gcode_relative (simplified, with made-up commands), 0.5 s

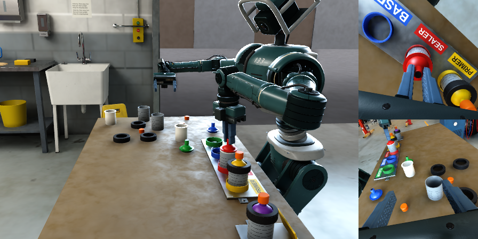R 446 -346 167, -1 94 -34, 100 1 1, 82. L 259 237 117, -9 -4 -100, -44 90 0, 15. Base. Camera 508 1231 490, -8 -95 -29, -100 8 1

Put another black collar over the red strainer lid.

T2 G91 G1 X-0.1 Y-0.1 Z6.4 A0.0 B0.0 C0.0 S29.8
